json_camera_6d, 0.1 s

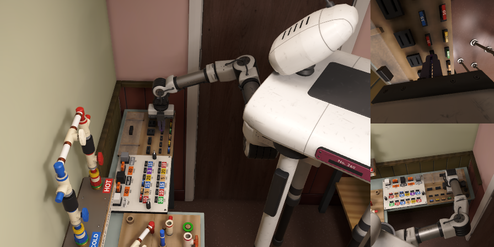R -108 19 1679, -2 76 65, 100 3 -1, 4. Base. Camera 1156, 1 -75 -66
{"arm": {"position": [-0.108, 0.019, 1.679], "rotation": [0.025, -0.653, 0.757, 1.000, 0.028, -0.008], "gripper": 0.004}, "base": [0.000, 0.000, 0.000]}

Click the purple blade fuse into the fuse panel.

{"arm": {"position": [-0.112, 0.016, 1.650], "rotation": [0.024, -0.653, 0.757, 1.000, 0.028, -0.008], "gripper": 0.000}, "base": [0.000, 0.000, 0.000]}
